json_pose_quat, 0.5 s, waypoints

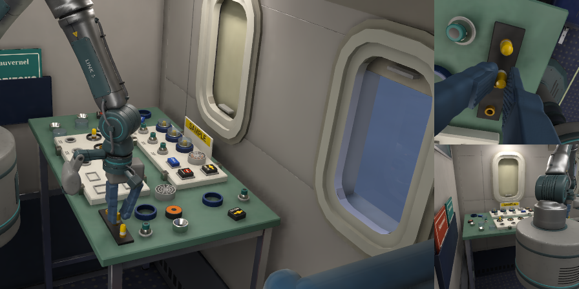R 343 -351 44, -3 0 -100, -100 5 3, 13. Base. Camera -18 -1403 755, 47 78 -41, 88 -47 9
{"arm": {"position": [0.343, -0.351, 0.044], "rotation": [0.011, 0.691, -0.723, -0.013], "gripper": 0.013}, "base": [0.000, 0.000, 0.000]}

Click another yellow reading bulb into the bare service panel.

{"arm": {"position": [0.380, -0.176, 0.068], "gripper": 0.009}}
